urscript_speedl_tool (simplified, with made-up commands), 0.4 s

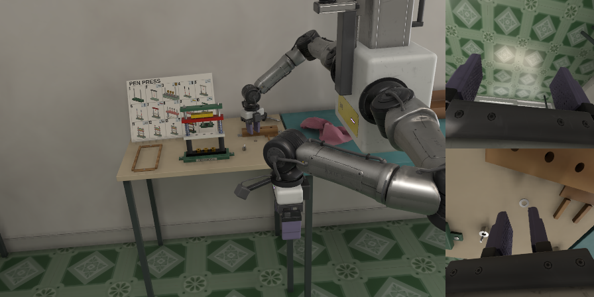R 76 810 1788, 1 100 0, 88 -1 47, 25. L 98 579 783, 0 100 0, -2 0 100, 94. Base. Camera 1628, -4 45 89, 100 8 0

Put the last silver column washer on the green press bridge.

right: speedl(in_tool([0.001, 0.019, 0.033, 0.00, 0.00, -0.14]), a=5)
right: rq_move(187)
left: speedl(in_tool([0.000, 0.000, 0.000, 0.00, 0.00, 0.00]), a=5)
left: rq_move(0)
set_base([0.000, 0.000, 0.000])
